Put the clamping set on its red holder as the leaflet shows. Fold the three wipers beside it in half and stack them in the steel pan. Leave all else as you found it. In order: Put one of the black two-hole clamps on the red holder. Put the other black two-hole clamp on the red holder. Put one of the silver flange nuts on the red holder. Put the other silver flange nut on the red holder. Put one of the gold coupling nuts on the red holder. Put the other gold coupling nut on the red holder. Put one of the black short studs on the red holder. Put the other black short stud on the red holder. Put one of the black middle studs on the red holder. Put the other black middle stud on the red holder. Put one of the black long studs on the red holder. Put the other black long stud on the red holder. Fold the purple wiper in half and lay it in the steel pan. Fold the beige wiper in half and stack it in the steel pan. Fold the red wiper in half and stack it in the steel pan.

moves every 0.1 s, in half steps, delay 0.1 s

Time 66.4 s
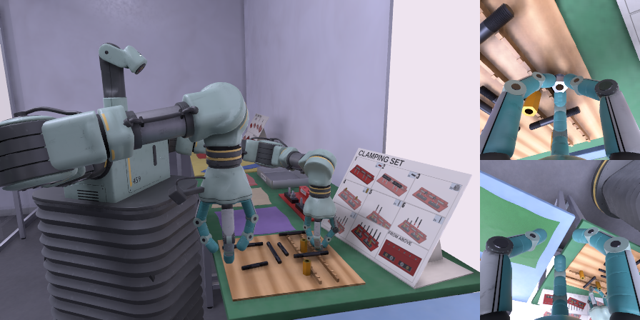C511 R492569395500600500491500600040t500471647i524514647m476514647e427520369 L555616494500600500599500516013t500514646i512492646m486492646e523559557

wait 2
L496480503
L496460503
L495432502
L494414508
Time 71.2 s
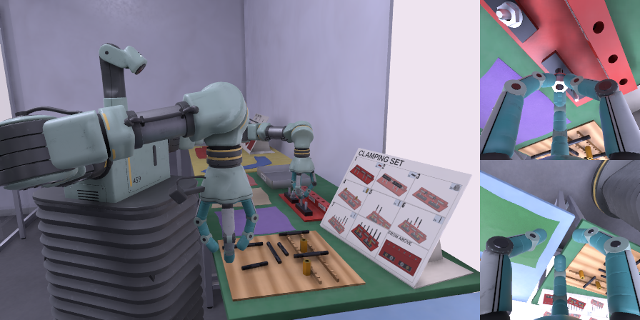C511 R492569395500600500491500600040t500471647i524514647m476514647e427520369 L557604579500600500600500506013t500514646i513493646m487492646e498546619

L498510499
L498510499
L498512499
L498512499
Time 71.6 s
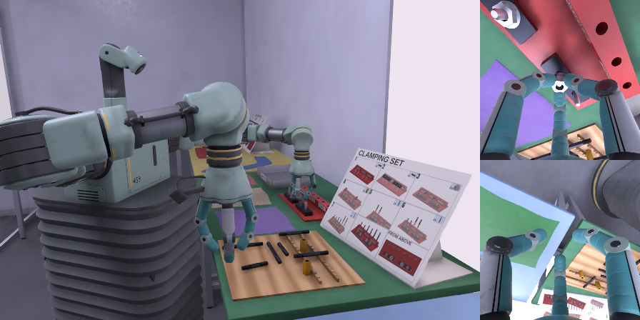C511 R492569396500600500491500600040t500471647i524514647m476514647e427520369 L557607579500600500600500506013t500514646i513493646m487492646e498547619

L498512499
L498510499
L498510499
L498510499
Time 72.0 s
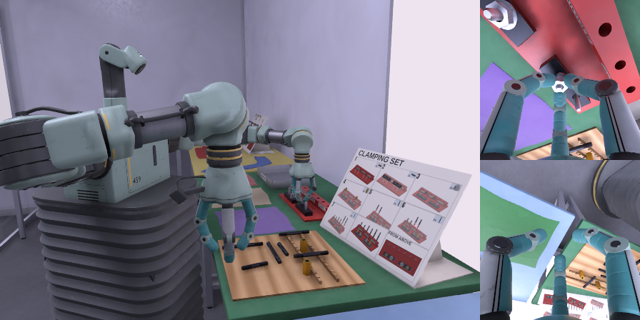C511 R492569396500600500491500600040t500471647i524514647m476514647e427520369 L557609579500600500600500506013t500514646i513493646m487492646e498548619

L498508499
L498504499
hold
hold
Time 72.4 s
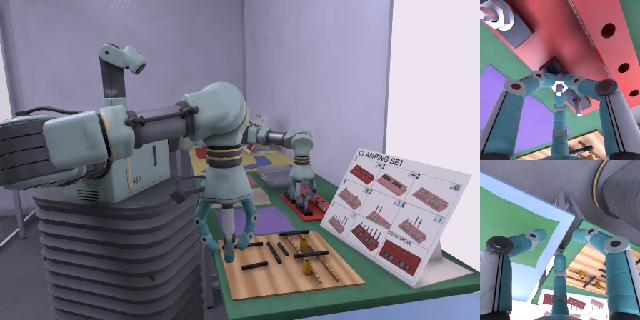C511 R492569396500600500491500600040t500471647i524514647m476514647e427520369 L557611579500600500600500506013t500514646i513493646m487492646e498549619

L498500499t500493497i491506495m510506495
Lt500499500i499500500m501500500
Lt500501500i501499500m499499500
Lt500503500i502499500m498499500
Lt500504499i503499499m497498499
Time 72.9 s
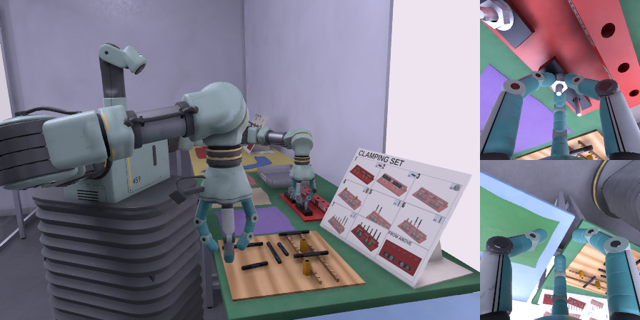C511 R492569395500600500491500600040t500471647i524514647m476514647e427520369 L557611579500600500600500506016t500515647i514492647m486491646e498549619

Lt500507500i505497500m494497500
Lt500506500i506497500
Li504498501
hold
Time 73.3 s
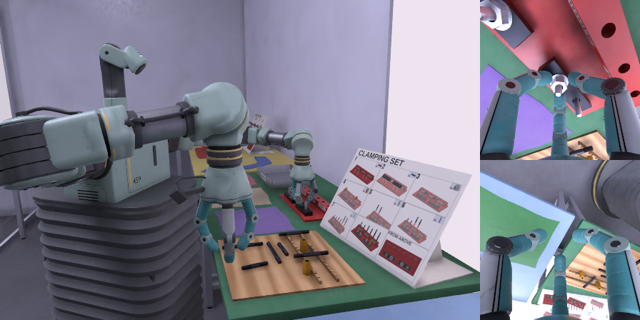C511 R492569396500600500491500600040t500471647i524514647m476514647e427520369 L557612578500600500600500506027t500522646i519489646m481489646e498549619

Lt500501500
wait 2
L496480500t500502501i502499500m498499501
L496460498
L497434494t500502500m498499500
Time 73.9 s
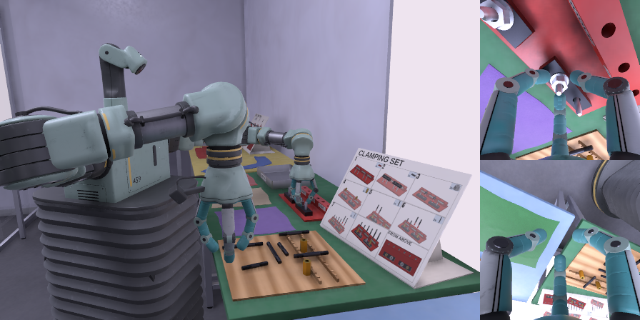C511 R492569395500600500491500600040t500471647i524514647m476514647e427520369 L557610579500600500600500506032t500524647i521488647m479488647e498549619

L495422484
L490434454
L485458422
L480482397500498500500
